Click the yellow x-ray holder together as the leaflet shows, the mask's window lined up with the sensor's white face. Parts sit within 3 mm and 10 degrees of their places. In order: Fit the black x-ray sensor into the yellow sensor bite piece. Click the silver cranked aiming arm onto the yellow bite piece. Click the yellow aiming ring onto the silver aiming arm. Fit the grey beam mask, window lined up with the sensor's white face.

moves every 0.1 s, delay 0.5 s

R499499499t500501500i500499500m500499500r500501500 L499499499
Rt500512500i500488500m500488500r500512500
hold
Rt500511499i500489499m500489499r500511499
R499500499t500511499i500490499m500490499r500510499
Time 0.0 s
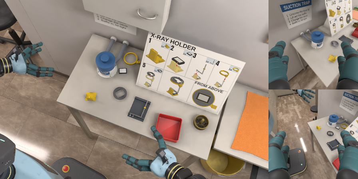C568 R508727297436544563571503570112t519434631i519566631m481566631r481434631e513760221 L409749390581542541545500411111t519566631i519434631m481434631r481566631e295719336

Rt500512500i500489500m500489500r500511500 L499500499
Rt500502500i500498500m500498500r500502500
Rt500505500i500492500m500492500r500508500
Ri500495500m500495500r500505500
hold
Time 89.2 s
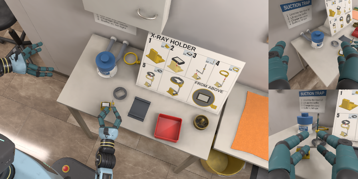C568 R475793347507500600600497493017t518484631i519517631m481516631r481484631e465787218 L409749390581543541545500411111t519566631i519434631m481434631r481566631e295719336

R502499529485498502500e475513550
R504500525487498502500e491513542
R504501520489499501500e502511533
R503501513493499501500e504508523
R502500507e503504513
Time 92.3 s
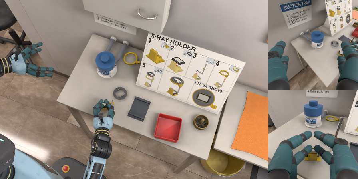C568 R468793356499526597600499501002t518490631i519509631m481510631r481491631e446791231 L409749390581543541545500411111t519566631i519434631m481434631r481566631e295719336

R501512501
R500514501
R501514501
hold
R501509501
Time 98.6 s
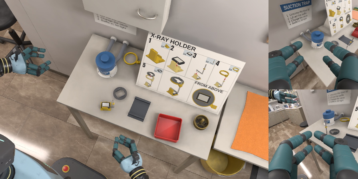C568 R491771306454520586588523542003t518490631i519509631m481509631r481491631e471771198 L409749390581542541545500411045t519531631i519470631m481470631r481530631e295719336

R555491507486520487500
R556492514487520487500
R555493520489520488500
R546494521490518490500
R534495518492515493500
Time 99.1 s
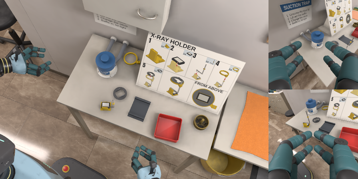C568 R511766298475546585597517520003t518490631i519509631m481509631r481491631e479766197 L409749390581542541545500411048t519532631i519468631m481468631r481532631e295719336

R520496511495511495500
R510498505
R504499501
hold
hold
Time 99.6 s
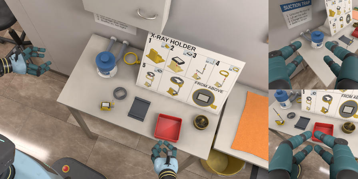C568 R531764303500560580600505496003t518490631i519509631m481509631r481491631e493759199 L409749390581543541546500411048t519532631i519468631m481468631r481532631e295719336

R500500499500500500500
hold
hold
hold
hold
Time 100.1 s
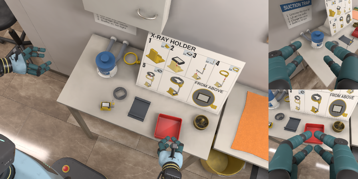C568 R536764306510564576599500487003t518490631i519509631m481509631r481491631e499756200 L409749390581543541546500411048t519532631i519468631m481468631r481532631e295719336

L499499499
R499500499 L499499498
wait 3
R499500500
hold
hold
B503497500
B510490500
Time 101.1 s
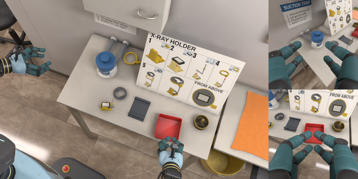C568 R536764306510564576599500487003t518490631i519509631m481509631r481491631e498756200 L409749390581543541546500411048t519532631i519468631m481468631r481532631e295719336

B520479500
B530468500
B538460500
B542457500
B541458500
B537462500
B529469500
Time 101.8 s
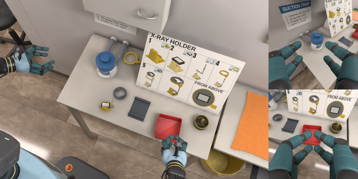C568 R542763308511564576599499487003t518490631i519509631m481509631r481491631e504756202 L415749391581542541546500411048t519532631i519468631m481468631r481532631e301719337

B519479500
L495499498 B509491500
hold
R495497499
hold
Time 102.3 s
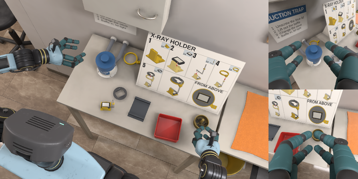C568 R574765317510564576599501487003t518490631i519509631m481509631r481491631e535756211 L447749401580543541546500411048t519532631i519468631m481468631r481532631e332719346

hold
hold
hold
hold
hold
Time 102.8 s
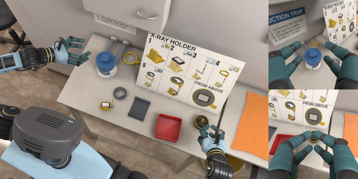C568 R575763318510564576599500487003t518490631i519509631m481509631r481491631e538756212 L448749401581542541546500411048t519532631i519468631m481468631r481532631e335719347

hold
hold
hold
L511503506500503499500t500488500i500512500m500512500r500488500
L523507514501507499500
